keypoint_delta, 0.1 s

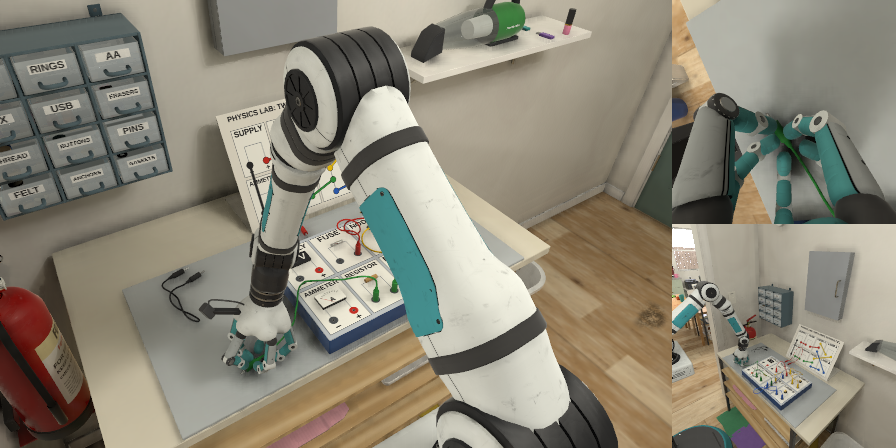R -145 795 559, -19 96 -22, 64 29 71, 36, tips 0 -26 133, 12 -4 139, 16 21 133, -15 21 132, -12 -4 139. Base. Camera 811, 1 63 77, 100 -1 0

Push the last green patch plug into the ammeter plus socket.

R500501500503502503497499497t500500501i498500499m500500500r499500500l502501499 B500500500
